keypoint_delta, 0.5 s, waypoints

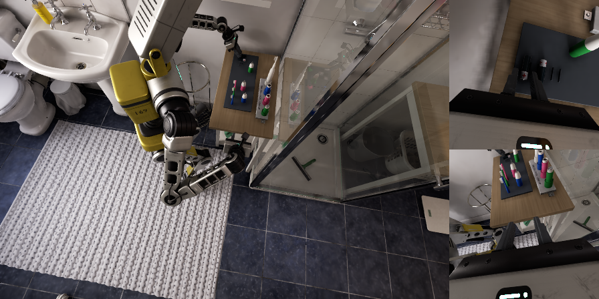R 109 838 394, 16 58 80, 98 0 -19, 39. L 142 947 1022, 56 82 -9, -16 0 -99, 25. Base. Camera 973, 5 93 37, 100 -5 0

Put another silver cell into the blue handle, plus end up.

L500500500505500525496500476 B500500500
